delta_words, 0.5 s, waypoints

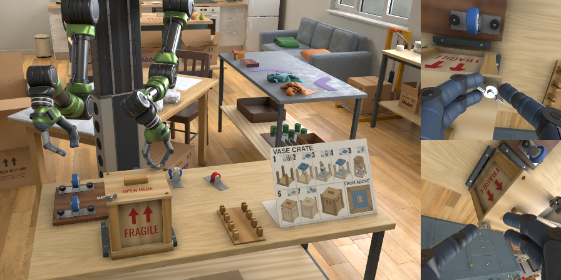R -444 587 1266, 49 87 -3, 51 -26 82, 30, tips 0 -24 145, 12 23 146, -12 23 147. L -177 706 1410, -1 100 0, 96 1 28, 19, tips 0 18 145, 12 -17 147, -12 -17 146. Base. Camera 952, 1 40 92, 100 -2 0

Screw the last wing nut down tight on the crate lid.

R right 0 tipaway 0 open 1t500499500i500500500m500500500 L down 2 cw 4 open 2t500501500i500499500m500500500 B500500500
